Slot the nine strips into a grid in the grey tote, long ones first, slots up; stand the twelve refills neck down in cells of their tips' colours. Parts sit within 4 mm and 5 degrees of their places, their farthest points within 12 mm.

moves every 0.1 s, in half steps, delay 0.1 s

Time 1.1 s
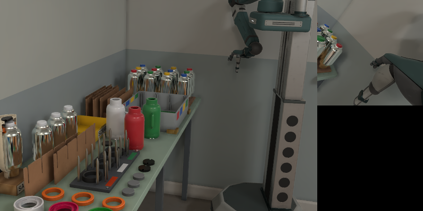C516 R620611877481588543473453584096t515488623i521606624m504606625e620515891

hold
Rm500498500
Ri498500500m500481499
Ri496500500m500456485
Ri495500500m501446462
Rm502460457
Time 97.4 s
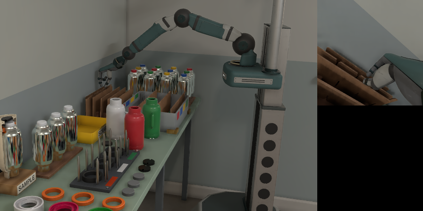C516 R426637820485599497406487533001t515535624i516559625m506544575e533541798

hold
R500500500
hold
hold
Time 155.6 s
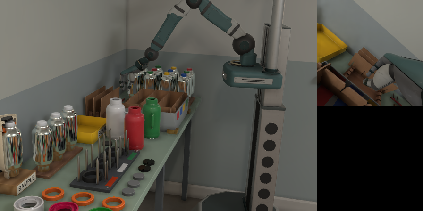C516 R458634797489599494404490525002t515535624i516559625m507544574e545516789

R436506569498514505500
R438514551497510503500
R444518534
R458516520501502502500
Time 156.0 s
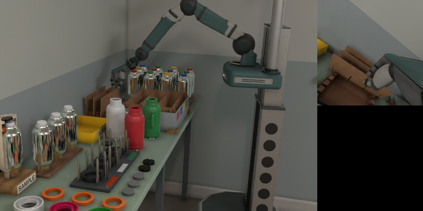C516 R444636809486599493407489534002t515535624i516559625m507544574e539526794

R474510510
R488504502
hold
hold
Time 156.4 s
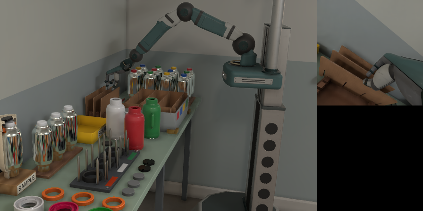C516 R438638811486599493407489534002t515535624i516559625m507544574e537530795

hold
hold
hold
R503508501501500502500
R505518502
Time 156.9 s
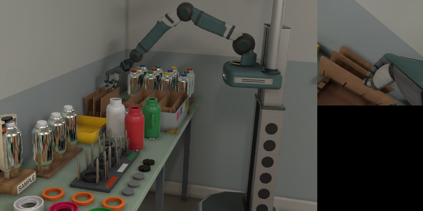C516 R439639811485599493407488534002t515535624i516559625m507544574e537530795

R505522502
R503520501
R500516500
R500514500
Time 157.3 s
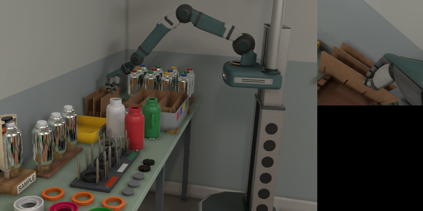C516 R439643812484599494407488534002t515535624i516559625m507544574e536533795

R500510500
hold
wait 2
Rt500503501i500497501
hold
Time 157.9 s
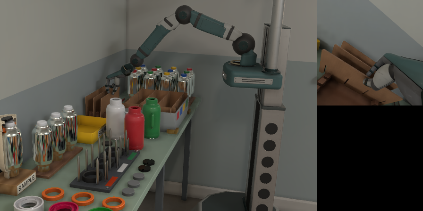C516 R439644812484599494407488534002t515535624i516559625m507544574e536533795

Rt500504500i501495500
Rt500506500i501493499
R500492500
R500480500t500505498i501493498
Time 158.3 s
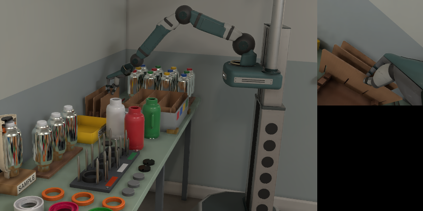C516 R439644812484599494407488534000t515539625i516555626m507544574e536533795

R500468500t502518492i504481492m500500498
R502458499t504529485i506471484m500500497
R500448500t505532483i507469482m500500497
R500436500t504532483i507469482m500500497
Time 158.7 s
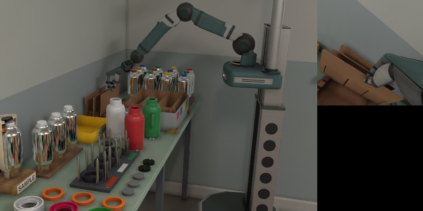C516 R439636812484599494407487534000t515540624i516552625m507544572e539527795

R502422499500500500500m500500497
R502404499m500500497
R509406490502496495500t505531484m500500497
R522422473503488486500
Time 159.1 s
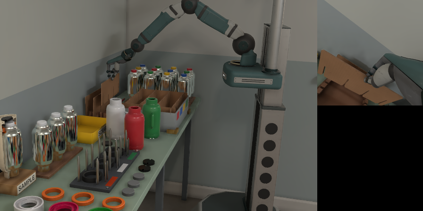C516 R440618811484599494407487534000t515541624i516552625m507544568e546516793

R535448451506480476500m500500497
R551476432508472465500
R560494422509466460500
R563500419508464459500m500501498
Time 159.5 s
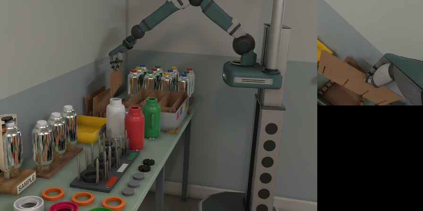C516 R450609800505600498402505517000t515540624i516552625m507544565e551508787

R563502417509460460500
R560506420508458465500
R555512426510456469500
R551518430508452471500
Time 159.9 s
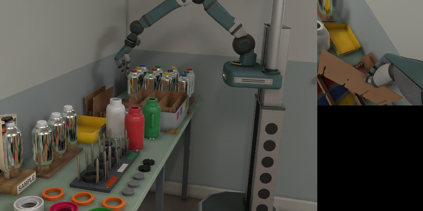C516 R464609784530595511406531489000t515540624i516552625m507545563e552507780

R549522432507452474500
R550524434508452476500
R549522437507450478500
R548520439506448481500
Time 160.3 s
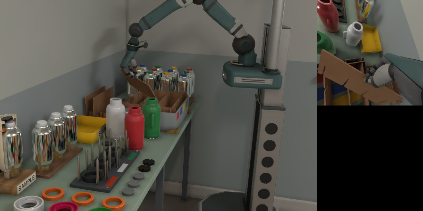C516 R476614770540587530423549459000t515540624i516552625m507545563e551508773

R548522441504448483500
R547522444503448486500
R544520452503452490500
R538518458502458493500
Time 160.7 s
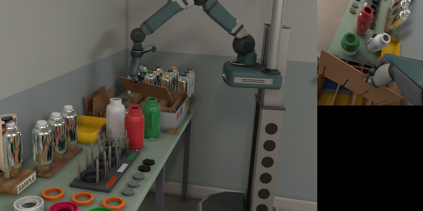C516 R486618758534581548451559435000t515540624i516552625m507545563e551508766

R529514468502466493500
R520510480500476496500
R513506489501486497500
hold
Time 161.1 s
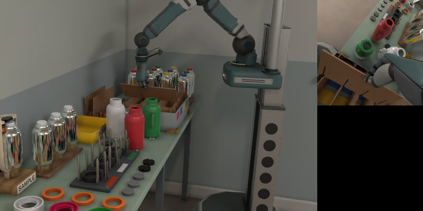C516 R491621752524579556469561427000t515540624i516552625m507545563e552508763

hold
hold
hold
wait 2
R498504507500502500500
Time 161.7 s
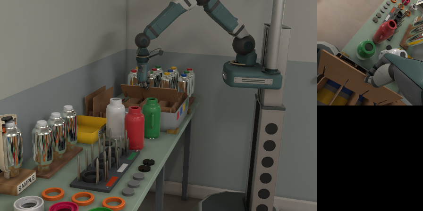C516 R492621752524579556470561427000t515540624i516552625m507545563e552508763

R499508513500504500500
R499514515
R501516515500502500500
R503516514
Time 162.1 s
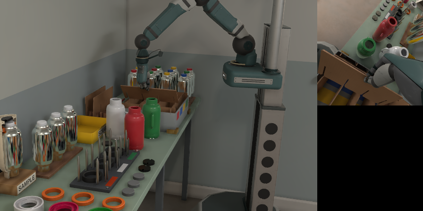C516 R492624755526579555469561427000t515540624i516552625m507545563e551509764

R503516514
R503514514
R504514516
R507510523
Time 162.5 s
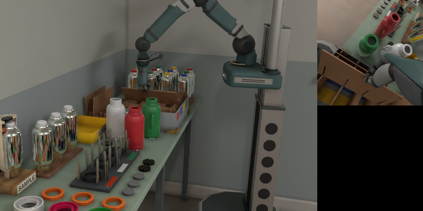C516 R492627758526579555469561427000t515540624i516552625m507545563e550510765

R509508531
R510508537
R508508533
R507514523
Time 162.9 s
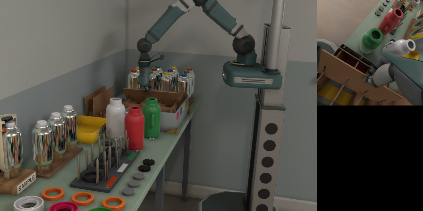C516 R494629765526579555469561427000t515540624i516552625m507545563e550509769

R502520510
R501522502
R499522498
R499522496t506532484
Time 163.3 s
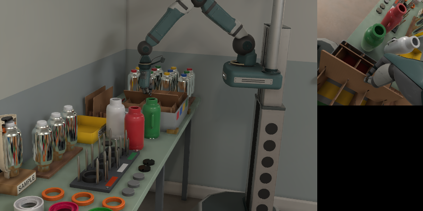C516 R495633766526579555469561427000t515540624i517552625m507545563e548511769

R498520494
R499514498
hold
hold
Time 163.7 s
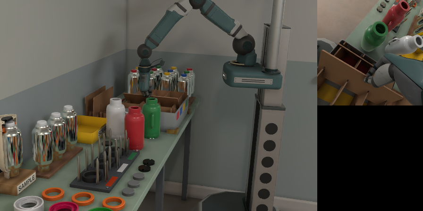C516 R494636766526579555469561427000t515540624i517552625m507545563e547513768

R500500500
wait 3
Rt505528487i505473486
Rt502512496i502488496
Rt500499500i500501500
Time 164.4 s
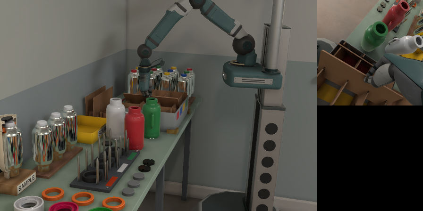C516 R494636766526579555469561427000t515540624i517553626m507545563e547513768

Rt500497500i500502499
Rt500495500i499504499
Rt500494500i499506499m500498503
Ri499506500m500497505
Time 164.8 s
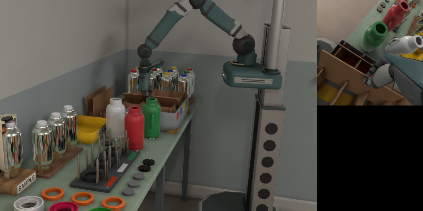C516 R494636766526579555469561427001t515535624i516557625m507544564e547513768

Rt500498500i499503500m500499507
hold
R498494494m500500503
R498488488m500500502
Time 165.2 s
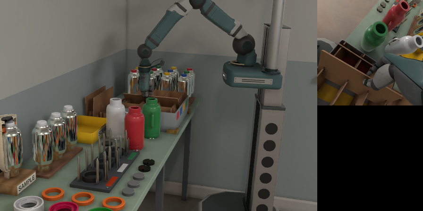C516 R494635765526579555469561427004t515533624i516561625m507543571e547512768

R497474486500506500500m500500502
R497460493501514502500m499500502
R500464506498528507500m499500502
R503480520497540514500m500501502
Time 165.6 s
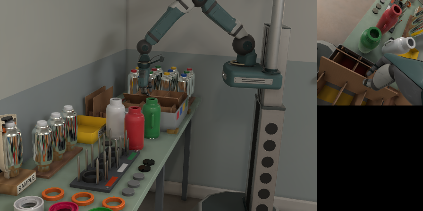C516 R494628764530580552459560431004t515533624i516561625m506542573e551508768

R504492528496546517500
R506498532494548519500m500501501
R508500533493548522500
R511500534493548522500
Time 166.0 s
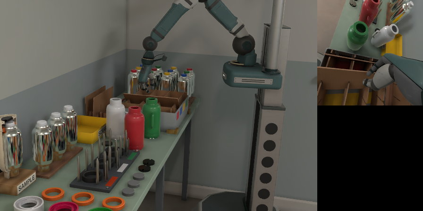C516 R495628770534587537429549449004t515533624i516561625m506544574e556503773

R510500533491548521500
R508502533489548521500
R509504535489548521500
R510504533487548522500
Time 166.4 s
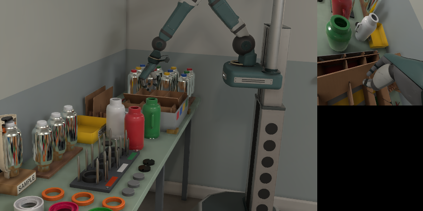C516 R497628776529594517408533477004t515533624i516561625m506544574e560499778

R511508528486546520500
R507514525484546521500
R507522523482546522500
R508524521482544522500
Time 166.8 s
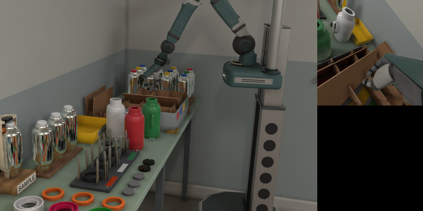C516 R498632780516599497402516509004t515533624i516561625m506544574e561498781

R510524520481544522500
R510524520479542523500
R509530518480540520500
R507534514479534518500
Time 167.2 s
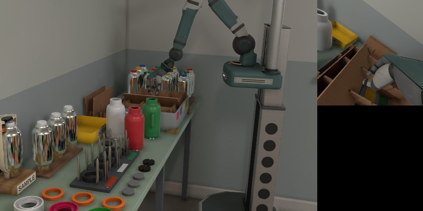C516 R499637784496598479408504538004t515533624i516561625m506544574e557502784

R505542509488522513500
R501548504496508506500
R499546496498502501500
R496536491498500501500
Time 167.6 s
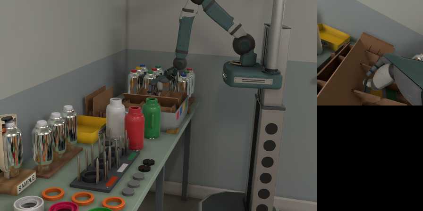C516 R499647784488596474412502547004t515533624i516561625m506544574e549510785

R497524486
R496516482498498501500
R496516482
R496514482497500499500t503498501
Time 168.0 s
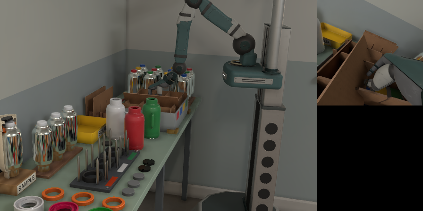C516 R499650781488595472411502546002t511536623i516561625m506544574e546514784

R496510484498500501500t505497501
R496506489498500501500t507496502
R498504494i500501500
R499500498500500500500t507502500i501496499m500500499
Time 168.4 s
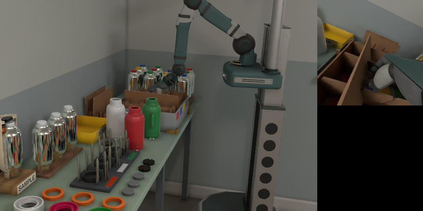C516 R498651779488595471411503546002t510535624i516561625m506544574e545515783

R501486504502500499500t506497501i500500501m500500499
R502464512504498500500t506497501i500500501m500499500
R505440513506496500500t504496501m500500501
R504422509508490499500t500499501
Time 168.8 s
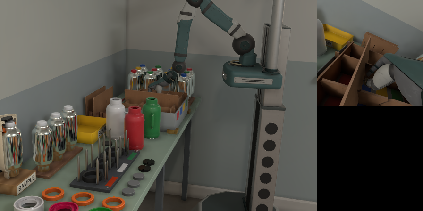C516 R499644781488596473411501545004t517533624i516560626m506543574e550508783

R500424500518478497500t499500500
R497438493527464498500t498501500
R495452487530458500500
R495462481530456500500
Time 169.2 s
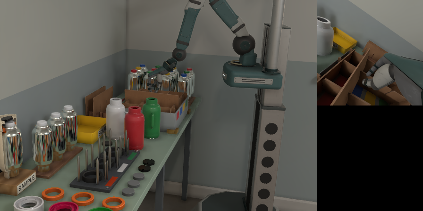C516 R499630780493599489403496522004t515533625i516560626m506544575e563497781

R495476474527458498500
R493488471523462500500
R493496475517470500500
R495498481513480500500
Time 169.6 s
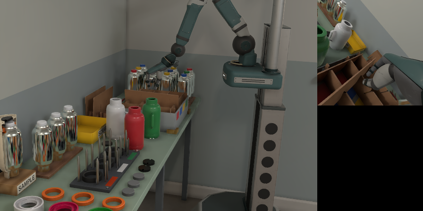C516 R497627776495600506400495494004t515533625i516560626m506544575e565495778

R498498488506490500500
hold
hold
R500500500500500500500
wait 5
R498502488498500501500
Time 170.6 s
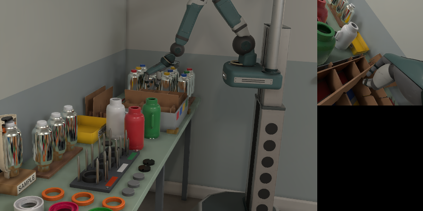C516 R497627775494600508401495489004t515533625i516560626m506544575e565495778

R494504479496500500500
R495510481496500500500
R497518486
R499520492
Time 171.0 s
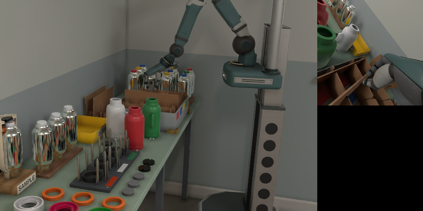C516 R496628771494600506401495489004t515533625i516560626m506544575e563497776

R500516500
R504516505
R506518511501500497500
R505518513i499502500
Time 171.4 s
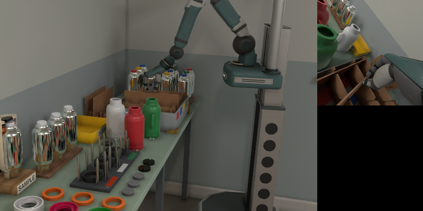C516 R496630771493600506401494489003t515533625i516559625m506544575e562498776

R505516513501500497500
hold
R505512507
hold
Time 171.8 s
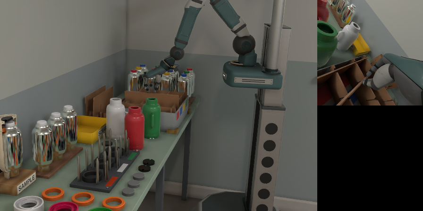C516 R496630772493600507401494488003t515533625i516560625m506544575e561498777

Ri499502501
hold
R504516509t500500499
R504520511501500497500
R505522513i499503501
R507526512
R507530512i499504501
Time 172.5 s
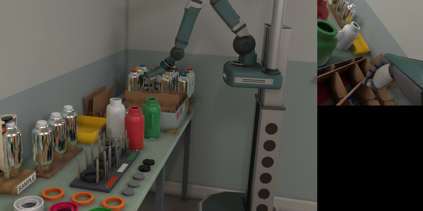C516 R496631773492599508401493488003t515533624i516559625m506544575e561499777

R497502503500500500500
Rt500500501i498505502
Ri499503501
Ri499501500
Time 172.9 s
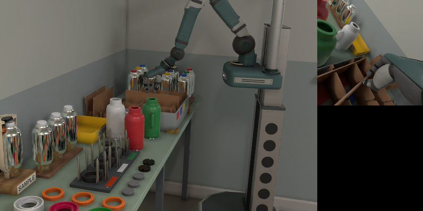C516 R495630773491599507401492488004t515533624i515561626m506544575e561498777

R501504502
hold
R502502499
R502494499
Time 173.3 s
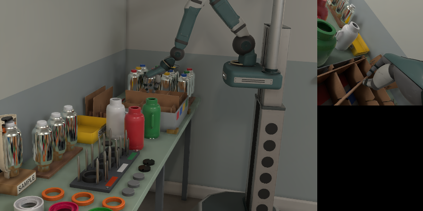C516 R496630773491599507401492488004t515533625i515561626m506544575e561498777

R503484501499500498500i500499500
R506490498498502494500
R509504496497502493500
R506514498498502494500
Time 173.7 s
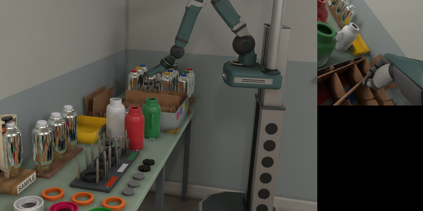C516 R497629772494600507401495489004t515533625i515561626m506544575e563497777

R502518499
R501514502
R505514507501500497500
R504516509
